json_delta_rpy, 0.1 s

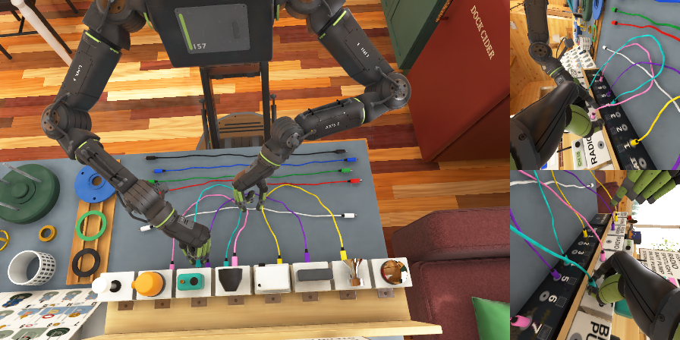R 610 -83 147, 73 0 -68, 0 100 -1, 1, tips 16 35 124, 16 57 125, 7 45 63, -10 41 57, -21 41 51. L 484 60 171, 71 3 -70, -3 100 1, 12, tips 15 -28 124, 16 -66 125, 7 -43 74, -10 -40 66, -21 -39 59. Base. Camera 706 96 988, -37 -2 -93, 5 100 -4

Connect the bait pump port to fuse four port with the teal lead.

{"right": {"position": {"x": 1.7, "y": -0.3, "z": 0.1}, "grip": 0.00, "ring": {"ring_x": -0.4, "ring_y": 1.1, "ring_z": -0.8}}}
